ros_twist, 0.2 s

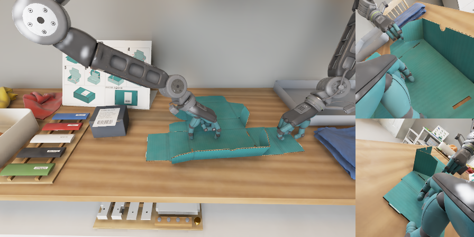R -41 -289 1, -4 14 -99, -20 97 14, 30, tips 16 15 107, 16 78 108, 6 43 74, -10 40 66. L -10 8 14, -1 -3 -100, 6 100 -3, 49, tips 12 -2 124, 15 -87 124, 6 -44 75, -10 -40 66. Base. Camera -566 145 471, 83 -6 -55, -8 -100 -1

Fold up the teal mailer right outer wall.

right_twist: {linear: {x: 0.003, y: 0.024, z: 0.009}, angular: {x: 0.00, y: 0.00, z: 0.00}}
right_gripper: {position: 0.030}
right_thumb: {thumb_x: 0.000, thumb_y: 0.000, thumb_z: 0.000}
right_index: {index_x: 0.000, index_y: 0.000, index_z: 0.000}
right_middle: {middle_x: 0.000, middle_y: 0.000, middle_z: 0.000}
right_ring: {ring_x: 0.000, ring_y: 0.000, ring_z: 0.000}
left_twist: {linear: {x: 0.000, y: 0.000, z: 0.000}, angular: {x: 0.00, y: 0.00, z: 0.00}}
left_gripper: {position: 0.034}
left_thumb: {thumb_x: 0.000, thumb_y: 0.000, thumb_z: 0.000}
left_index: {index_x: 0.000, index_y: 0.000, index_z: 0.000}
left_middle: {middle_x: 0.000, middle_y: 0.000, middle_z: 0.000}
left_ring: {ring_x: 0.000, ring_y: 0.000, ring_z: 0.000}
cmd_vel: {linear: {x: 0.000, y: 0.000}, angular: {z: 0.00}}
